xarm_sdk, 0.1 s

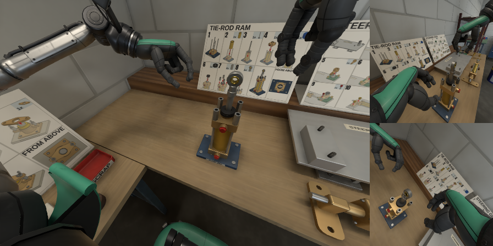R 443 -43 1164, 0 0 -100, 91 41 0, 25, tips 15 27 125, 23 66 125, 6 66 125, -10 40 66, -22 39 60. L 443 183 1102, -22 -61 -77, -83 52 -18, 26, tips 15 -26 124, 24 -68 125, 6 -68 125, -10 -40 66, -21 -39 59. Base. Head 24 36. Camera 154 36 1256, 63 33 -71, 40 -91 -7
right.set_servo_cartesian([442.5, -42.7, 1163.7, 180.0, 0.3, 114.0])
right.set_gripper_position(217)
right.move_thumb(14.8, 26.9, 124.5)
right.move_index(23.3, 66.3, 125.1)
right.move_middle(5.8, 66.5, 125.2)
right.move_ring(-10.1, 40.2, 65.9)
right.move_little(-21.8, 38.6, 59.6)
left.set_servo_cartesian([442.8, 182.6, 1101.6, -166.8, -38.1, -130.4])
left.set_gripper_position(235)
left.move_thumb(15.0, -26.3, 124.2)
left.move_index(24.1, -67.6, 125.3)
left.move_middle(6.0, -67.9, 125.0)
left.move_ring(-10.1, -40.2, 65.8)
left.move_little(-21.3, -38.7, 59.4)
base.move(0.0, 0.0, 0.0)
head.move(24.1, 36.1)

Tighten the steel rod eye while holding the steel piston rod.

right.set_servo_cartesian([441.4, 2.7, 1166.4, 180.0, 0.3, 99.0])
right.set_gripper_position(224)
right.move_thumb(14.9, 26.6, 124.6)
right.move_middle(5.8, 65.8, 125.2)
right.move_ring(-10.1, 40.2, 65.6)
right.move_little(-20.7, 38.4, 59.6)
left.set_servo_cartesian([443.9, 154.4, 1096.3, -166.8, -49.1, -121.8])
left.set_gripper_position(230)
left.move_thumb(15.0, -26.0, 123.8)
left.move_middle(6.0, -67.1, 125.6)
left.move_ring(-10.2, -40.2, 65.8)
left.move_little(-21.0, -38.8, 59.5)
